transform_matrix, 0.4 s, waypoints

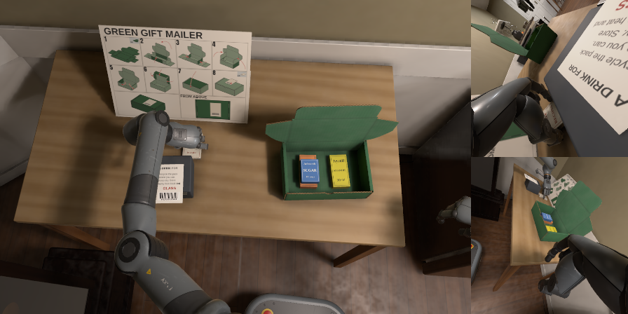R 414 -291 147, -1 0 -100, 57 82 0, 23, tips 17 19 124, 26 74 125, 6 44 74, -13 40 67. L 611 421 18, 31 -3 -95, -7 100 -6, 40, tips 16 -7 123, 27 -83 125, 6 -44 74, -13 -40 66. Base. Camera 145 216 1213, 34 5 -94, 12 -99 -2
right matrix: -0.821 0.571 -0.008 0.414 0.571 0.821 0.001 -0.291 0.007 -0.004 -1.000 0.147; gripper: 0.023; thumb: 0.017 0.019 0.124; index: 0.026 0.074 0.125; middle: 0.006 0.044 0.074; ring: -0.013 0.040 0.067
left matrix: -0.949 -0.069 0.307 0.611 -0.084 0.996 -0.034 0.421 -0.303 -0.058 -0.951 0.018; gripper: 0.040; thumb: 0.016 -0.007 0.123; index: 0.027 -0.083 0.125; middle: 0.006 -0.044 0.074; ring: -0.013 -0.040 0.066
base: 0.000 0.000 0.000

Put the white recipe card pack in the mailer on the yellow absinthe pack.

right index: 0.026 0.073 0.125
left matrix: -0.950 -0.070 0.306 0.612 -0.086 0.995 -0.041 0.420 -0.301 -0.065 -0.951 0.017; gripper: 0.035; thumb: 0.017 -0.011 0.123; index: 0.027 -0.076 0.125
